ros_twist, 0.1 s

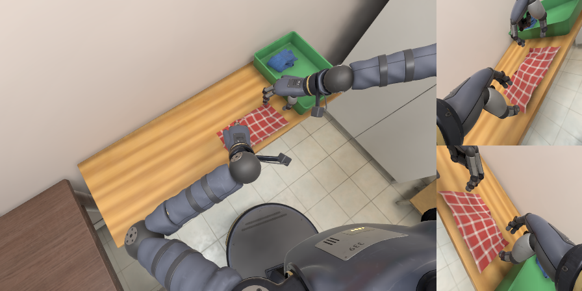R 546 -74 79, 7 7 -99, 66 74 10, 52, tips 15 13 124, 24 80 125, 6 80 125, -10 40 66, -21 39 60. L 445 98 80, 11 -2 -99, -96 27 -11, 52, tips 15 -13 125, 24 -80 126, 6 -80 125, -10 -40 66, -22 -39 59. Base. Camera 228 238 751, 33 -10 -94, -32 -95 -1

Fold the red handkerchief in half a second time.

right_twist: {linear: {x: 0.028, y: 0.023, z: -0.003}, angular: {x: -0.09, y: 0.02, z: 0.53}}
right_gripper: {position: 0.052}
right_thumb: {thumb_x: 0.000, thumb_y: 0.000, thumb_z: 0.000}
right_index: {index_x: 0.000, index_y: 0.000, index_z: 0.000}
right_middle: {middle_x: 0.000, middle_y: 0.000, middle_z: 0.000}
right_ring: {ring_x: 0.000, ring_y: 0.000, ring_z: 0.000}
right_little: {little_x: 0.000, little_y: 0.000, little_z: 0.000}
left_twist: {linear: {x: 0.008, y: -0.018, z: -0.006}, angular: {x: 0.05, y: 0.06, z: -0.57}}
left_gripper: {position: 0.052}
left_thumb: {thumb_x: 0.000, thumb_y: 0.000, thumb_z: 0.000}
left_index: {index_x: 0.000, index_y: 0.000, index_z: 0.000}
left_middle: {middle_x: 0.000, middle_y: 0.000, middle_z: 0.000}
left_ring: {ring_x: 0.000, ring_y: 0.000, ring_z: 0.000}
left_little: {little_x: 0.000, little_y: 0.000, little_z: 0.000}
cmd_vel: {linear: {x: 0.000, y: 0.000}, angular: {z: 0.00}}
